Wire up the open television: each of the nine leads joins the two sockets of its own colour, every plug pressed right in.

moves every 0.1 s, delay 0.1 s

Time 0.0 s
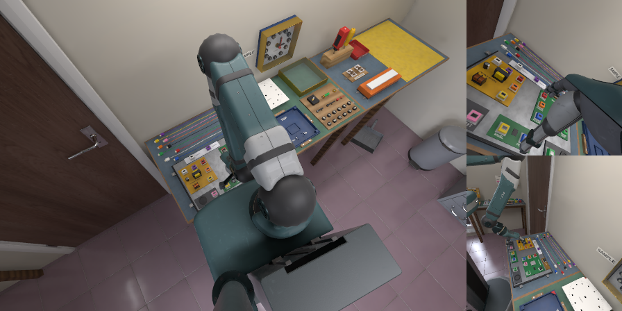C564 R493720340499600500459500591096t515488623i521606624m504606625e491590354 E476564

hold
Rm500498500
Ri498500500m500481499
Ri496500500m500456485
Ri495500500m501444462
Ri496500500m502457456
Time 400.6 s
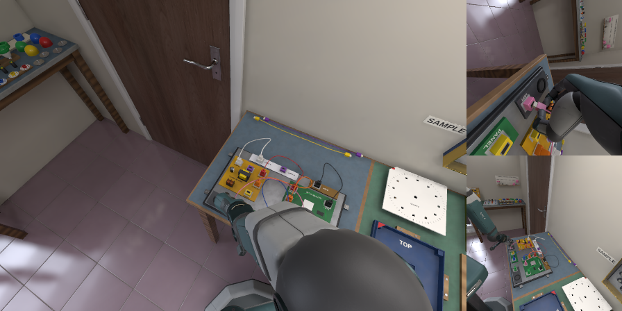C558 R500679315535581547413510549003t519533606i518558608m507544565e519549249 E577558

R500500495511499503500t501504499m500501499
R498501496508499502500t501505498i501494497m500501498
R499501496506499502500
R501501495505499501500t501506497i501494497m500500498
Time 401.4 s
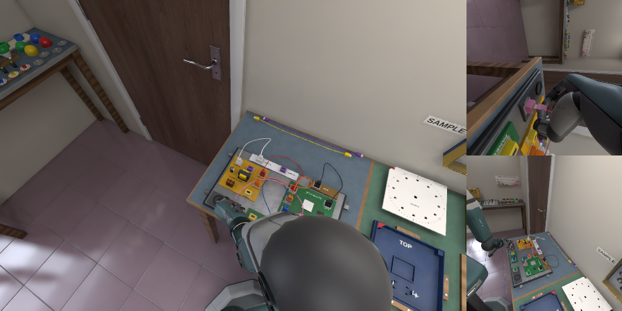C558 R499678313529571565412494546003t517533607i518558608m507545563e516553253 E577558

R501501497503500501500
R501501499
hold
hold
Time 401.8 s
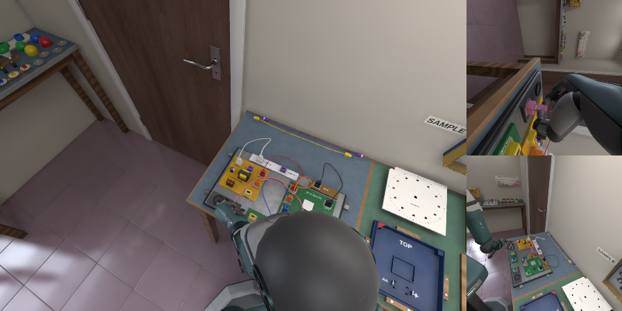C558 R499678312528568568412490546003t518533607i518558608m507545563e516555255 E577558

hold
hold
hold
R501501500497501501500t502513493i502488492m500500501
R501501500496502502500t503521487i504481486
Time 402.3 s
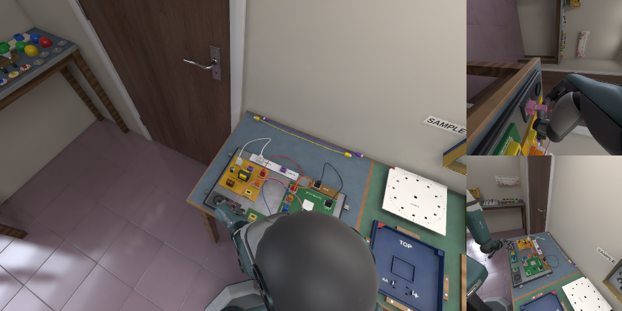C558 R499678312528568568412490546003t518533607i518558608m507545563e516555255 E577558

R501501500502499499500t504525484i506478483
R500501500507496496500t504525483
R500502500504498498500t503526483i505477483m500500499
R500503500499501501500
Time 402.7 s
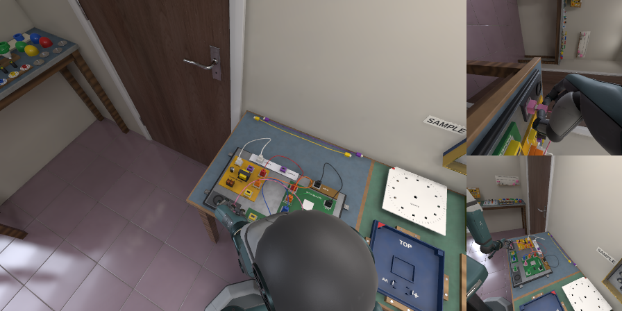C558 R499678312528567569411491545003t519533607i518557608m507545564e516555255 E577558

R500504501497502502500
R500505501
R500506500
R500506500
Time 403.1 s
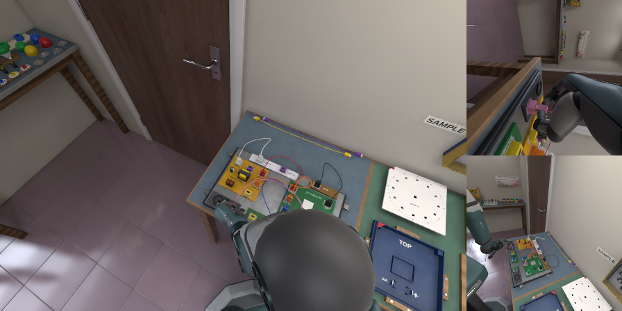C558 R499679312528568568412490546003t518533607i519557608m507545563e515555255 E577558

R500506500
R500506500
hold
hold
